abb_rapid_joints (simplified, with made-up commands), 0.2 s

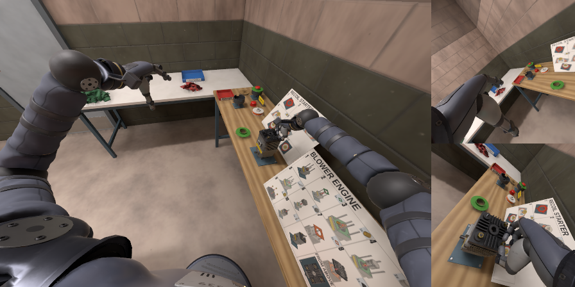R joints 72 21 -74 52 61 -51 17, 745 -148 1030, 0 -1 -100, 96 28 0, 5, tips 19 32 106, 19 60 107, 7 45 69, -10 42 62, -22 41 56. L joints 37 66 -3 128 57 -77 33, 518 330 1326, 47 -5 -88, -88 8 -47, 96, tips 15 13 123, 24 -106 124, 6 -106 126, -10 -40 66, -22 -39 60. Torso joints 844. Base. Camera 127 22 1556, 66 19 -72, 27 -96 0
T_ROB_R: MoveAbsJ [71.7,21.1,-74.0,52.4,60.5,-51.1,17.1], v10, fine, tool0;
T_ROB_R: g_MoveTo 5.1;
T_ROB_R: Set_thumb [18.8,32.4,106.1];
T_ROB_R: Set_index [18.8,60.1,107.1];
T_ROB_R: Set_middle [6.6,44.9,68.8];
T_ROB_R: Set_ring [-9.8,41.9,62.2];
T_ROB_R: Set_little [-21.8,41.0,55.7];
T_ROB_L: MoveAbsJ [36.9,66.1,-2.9,127.9,56.7,-76.8,33.2], v10, fine, tool0;
T_ROB_L: g_MoveTo 96.0;
T_ROB_L: Set_thumb [14.8,12.7,122.8];
T_ROB_L: Set_index [23.9,-106.0,124.2];
T_ROB_L: Set_middle [6.4,-105.9,125.7];
T_ROB_L: Set_ring [-9.7,-40.2,66.1];
T_ROB_L: Set_little [-21.6,-39.0,59.5];
Set_torso [843.6];
Set_base [0.0,0.0,0.0];

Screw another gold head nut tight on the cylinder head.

T_ROB_R: g_MoveTo 3.1;
T_ROB_R: Set_thumb [9.5,34.0,106.2];
T_ROB_R: Set_index [27.1,58.0,107.2];
T_ROB_R: Set_middle [6.5,44.9,68.0];
T_ROB_R: Set_ring [-9.9,41.9,61.9];
T_ROB_R: Set_little [-21.4,41.0,55.2];
T_ROB_L: Set_thumb [14.8,12.8,123.1];
T_ROB_L: Set_index [23.8,-106.3,124.2];
T_ROB_L: Set_middle [6.4,-105.7,125.6];
T_ROB_L: Set_ring [-9.8,-40.3,65.4];
T_ROB_L: Set_little [-20.6,-39.1,59.1];
